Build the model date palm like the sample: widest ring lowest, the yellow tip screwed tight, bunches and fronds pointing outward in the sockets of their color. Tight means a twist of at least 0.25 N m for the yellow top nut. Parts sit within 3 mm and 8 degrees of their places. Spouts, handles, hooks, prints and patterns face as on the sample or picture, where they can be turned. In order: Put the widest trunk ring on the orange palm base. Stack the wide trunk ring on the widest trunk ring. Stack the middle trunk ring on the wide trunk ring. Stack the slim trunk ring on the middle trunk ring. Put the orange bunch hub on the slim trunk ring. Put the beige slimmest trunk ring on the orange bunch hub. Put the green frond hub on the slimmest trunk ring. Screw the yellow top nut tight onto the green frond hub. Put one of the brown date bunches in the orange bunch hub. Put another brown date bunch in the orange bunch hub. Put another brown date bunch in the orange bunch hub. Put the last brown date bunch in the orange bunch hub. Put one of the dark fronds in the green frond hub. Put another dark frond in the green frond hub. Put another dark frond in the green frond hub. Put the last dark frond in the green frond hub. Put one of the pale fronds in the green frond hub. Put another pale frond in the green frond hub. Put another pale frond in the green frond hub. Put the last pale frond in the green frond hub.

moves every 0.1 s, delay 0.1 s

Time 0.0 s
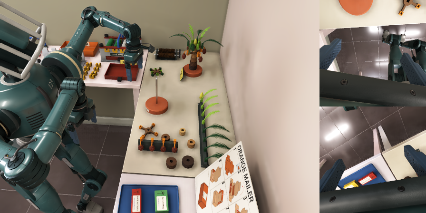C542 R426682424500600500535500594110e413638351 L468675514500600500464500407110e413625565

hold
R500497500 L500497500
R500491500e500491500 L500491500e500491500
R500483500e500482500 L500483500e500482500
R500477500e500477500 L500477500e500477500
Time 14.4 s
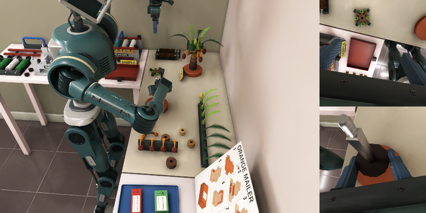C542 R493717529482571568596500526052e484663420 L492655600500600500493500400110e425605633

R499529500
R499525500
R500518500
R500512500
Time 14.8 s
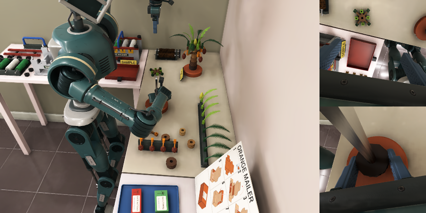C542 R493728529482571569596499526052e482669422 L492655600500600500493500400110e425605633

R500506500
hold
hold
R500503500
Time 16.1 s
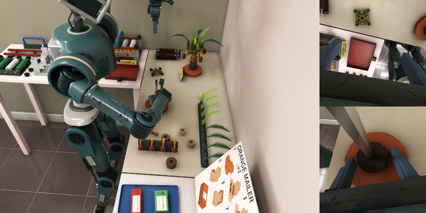C542 R494726526482571568596499526065e481667418 L492655600500600500493500400110e425605633

R504485484
R504485481500500500503
R506482470
R508479460500502501500
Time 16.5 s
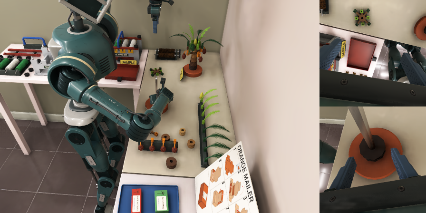C542 R495720518482571568596499526068e479663410 L492655600500600500493500400110e425605633

R507479455500504501500e481481463
R507481456500506500500
R506486465500505500500
R504491475500504500500
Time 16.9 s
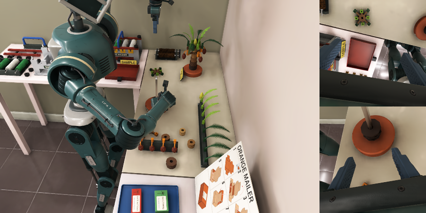C542 R499711499487571569598499520068e470656395 L492655600500600500493500400110e425605633

R503493479500504500500
R504493476500505501500
R506493466500507501500
R508494455500509500500
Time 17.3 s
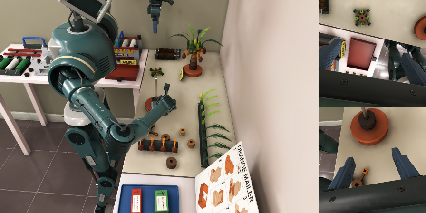C542 R501708489491571570599500513068e462654388 L492655600500600500493500400110e425605633

R509497447500511500500
R509501445500512500500
R509508445500512500500
R509513449500511500500
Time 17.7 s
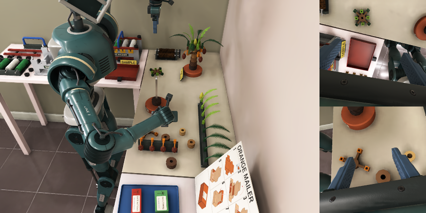C542 R504707466503570571600499496068e446651378 L492655600500600500493500400110e425605633

R507515458499509501500
R506513468499507501500
R504510478500505500500
R503510481500504500500
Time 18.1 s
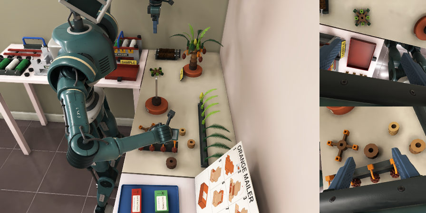C542 R508713450512571570599500484068e439650375 L492655600500600500493500400110e425605633

R504514474500505500500
R506519465500507500500e491498497
R506524459500508500500
R506525460500507500500
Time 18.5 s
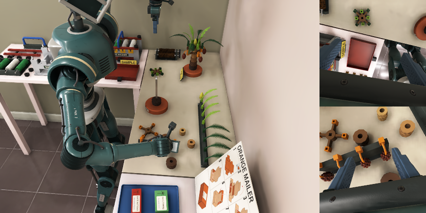C542 R510720437518570569597500475068e436650374 L492655600500600500493500400110e425605633

R504523471499505500500
R503517483499503500500
R502509493
hold
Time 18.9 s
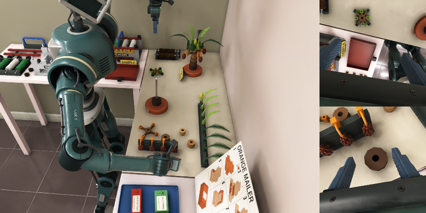C542 R511728426522571567595500469068e435653374 L492655600500600500493500400110e425605633

R500500500
hold
R500501501
R501504503500501500500
R502509504
R502513505500501500500
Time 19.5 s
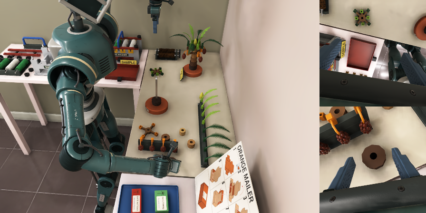C542 R512730427523571567595500468068e436654375 L492655600500600500493500400110e425605633

R502514506
R502513506
R501511505
R500507502
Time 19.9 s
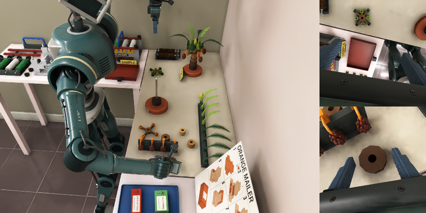C542 R513735429523571567595500467068e439657376 L492655600500600500493500400110e425605633

hold
hold
R500500500500500500475
hold
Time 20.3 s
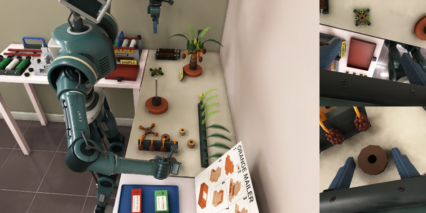C542 R513737430523571567594500467068e439657376 L492655600500600500493500400110e425605633

hold
hold
hold
hold
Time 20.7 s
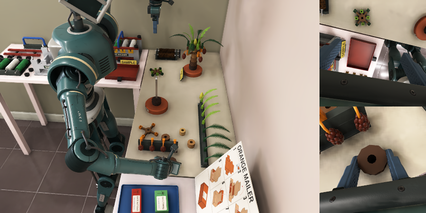C542 R513737430523571567594500467046e439657376 L492655600500600500493500400110e425605633

hold
R500500500500500500495
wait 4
R501494500
R501488500
R500483500
R499480502
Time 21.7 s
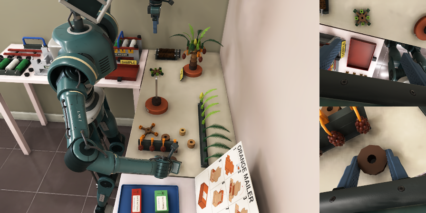C542 R513733430523571567594500467046e438655375 L492655600500600500493500400110e425605633

R500470506
R499460513
R497456522501498500500
R495458531501496500500
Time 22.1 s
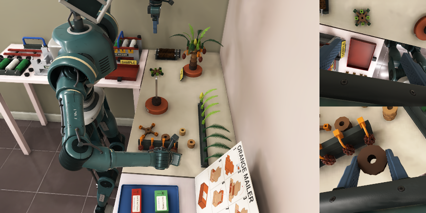C542 R512719433523571567595500467046e434649373 L492655600500600500493500400110e425605633

R493463539500491500500e509491501
R492468544500487500500e517495504
R491474549501484500500e526498508
R489479551501481500500e531501511
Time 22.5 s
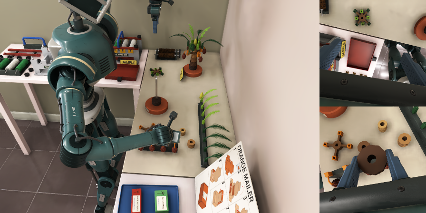C542 R509704451513571569598500482046e441647375 L492655600500600500493500400110e425605633

R489482552500479500500e537505516
R489483552500478500500e540505520
R489483551500478501500
R489483551501477500500
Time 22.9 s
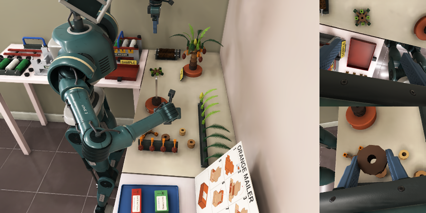C542 R504696473491571570599500513046e458648383 L492655600500600500493500400110e425605633

R488483551501477500500
R488483550500477500500
R489482550500478500500
R490483550500478500500e539494549
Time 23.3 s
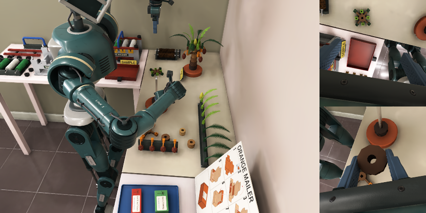C542 R499689494467571563589500546046e476649400 L492655600500600500493500400110e425605633

R490484550500480500500e535493553
R490485550500482500500e529493554
R490487547501485500500e523495553
R492490543501487499500e517496549
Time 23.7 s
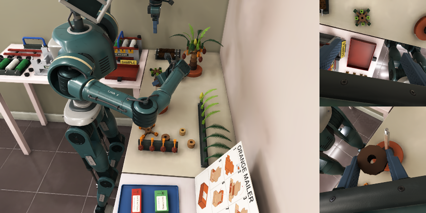C542 R494682516450571550571500570046e489646423 L492655600500600500493500400110e425605633

R494496532501492499500e510498535
R496501520500496500500
R498503509
hold
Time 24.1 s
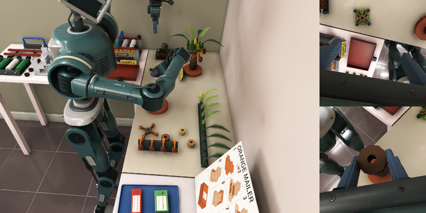C542 R492681528445571544563500578046e492645434 L492655600500600500493500400110e425605633

R500500500500500500500
hold
R500500500
R501504500500499500500
R501509500
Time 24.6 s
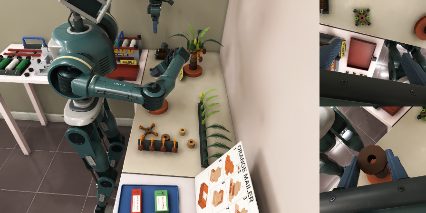C542 R492681528445571544563500578046e492646435 L492655600500600500493500400110e425605633

R501512500500499500500
R500513500
R500514500
R500516500
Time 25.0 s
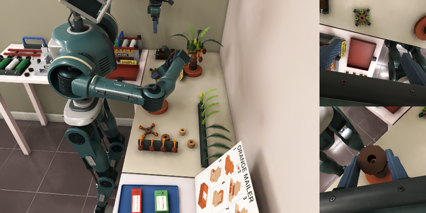C542 R492686528444571544562500579046e492649435 L492655600500600500493500400110e425605633

R500522500
R500527500
R500530500
R500531500
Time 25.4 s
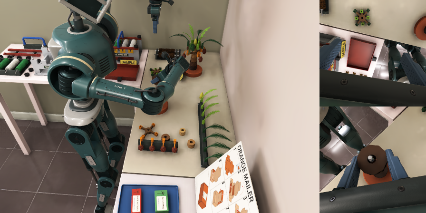C542 R492696528444571544562500579046e491654436 L492655600500600500493500400110e425605633

R500531500
R500530500
R500530500
R500530499
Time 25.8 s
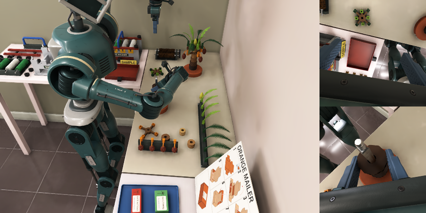C542 R492710528444571544562500579046e489661437 L492655600500600500493500400110e425605633

R500527499
R500523500
R500517500
R500512500
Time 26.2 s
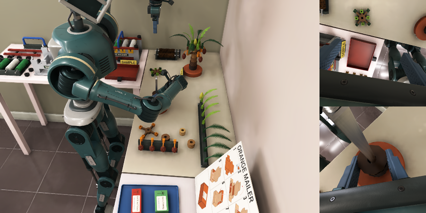C542 R492720528444571544562500579046e488666439 L492655600500600500493500400110e425605633

R500506500
hold
hold
R500500500
hold
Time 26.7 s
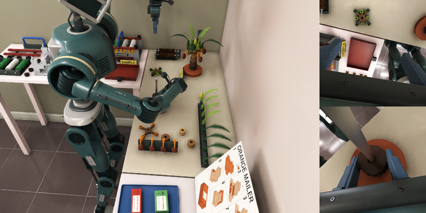C542 R492722528445571544562500578046e488667439 L492655600500600500493500400110e425605633

hold
hold
R500500500500500500513
hold
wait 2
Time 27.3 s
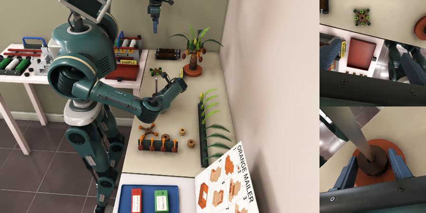C542 R492722528445571544562500578059e488667439 L492655600500600500493500400110e425605633

hold
R504496497
R508491494
R511487491
R511486491
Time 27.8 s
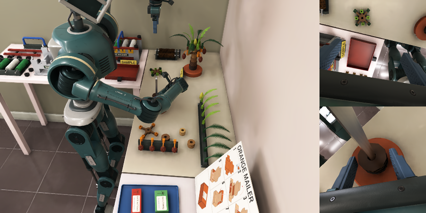C542 R494720526445571544562500578059e488665438 L492655600500600500493500400110e425605633

R510487489
R510490485500499500503
R510494473500495499500
R510498459499490499500
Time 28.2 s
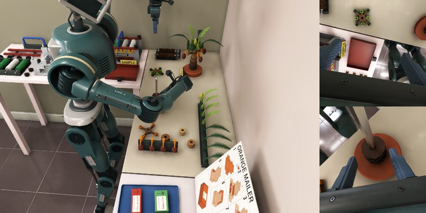C542 R499715521444571543561499579062e488662434 L492655600500600500493500400110e425605633

R508503451498480497500
R505506450497470496500
R503507458498469496500
R502506468498474496500
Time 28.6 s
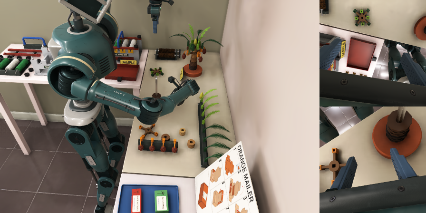C542 R502716500437575522532499595062e489659432 L492655600500600500493500400110e425605633

R501505477499480496500
R501504484499485497500
R502505482499483497500
R503506477500478497500
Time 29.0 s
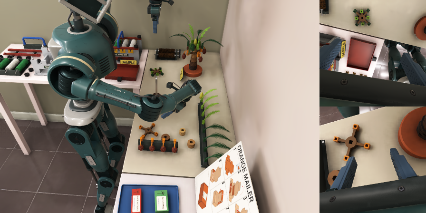C542 R503718491438578503504499600062e490658433 L492655600500600500493500400110e425605633

R504508469500472495500
R505510462501466494500
R506512459502465495500e500490488
R506514459502467495500
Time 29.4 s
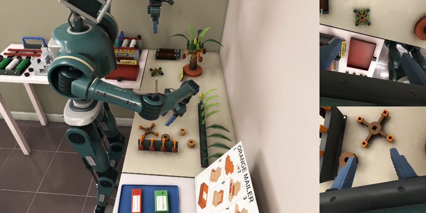C542 R505722477448583478461500592062e490655430 L492655600500600500493500400110e425605633

R505515467502475496500
R503514479501484498500
R502509490501492499500
hold
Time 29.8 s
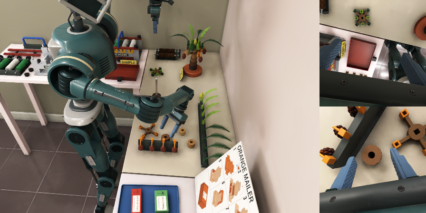C542 R506728464461585465433500574062e489654425 L492655600500600500493500400110e425605633

hold
hold
R498505500
R497510499500499500500
R497514498
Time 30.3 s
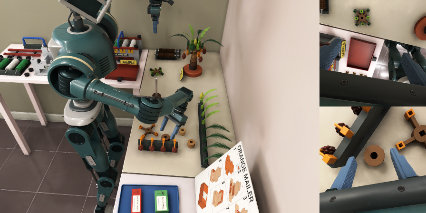C542 R506730464462586465433500574062e488655425 L492655600500600500493500400110e425605633

R497516497
R497515497
R497512498
R498507499
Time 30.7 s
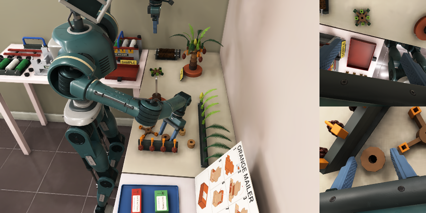C542 R505736463462586465432500573062e488658425 L492655600500600500493500400110e425605633

hold
hold
R500500500499500500475
hold
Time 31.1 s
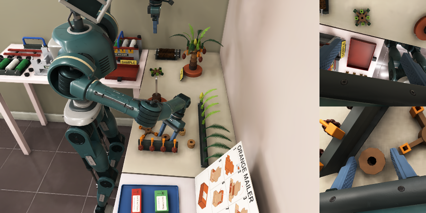C542 R504737463462586465432500573057e488658425 L492655600500600500493500400110e425605633

hold
hold
hold
hold
R500500500500500500494
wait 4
R500494500
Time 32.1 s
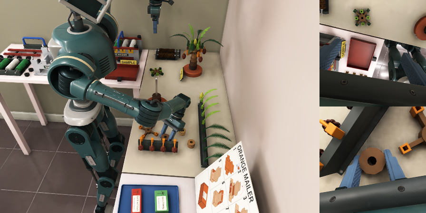C542 R504738463462585464432500573041e488658426 L492655600500600500493500400110e425605633

R500488501
R500484504
R499481508
R498472518500504500500
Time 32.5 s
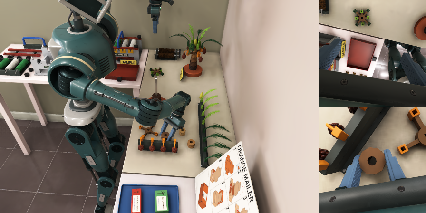C542 R504732464462586464432500573041e488655425 L492655600500600500493500400110e425605633

R497463528500509500500
R494459536500518501500
R493459540500527500500
R494460541500534500500
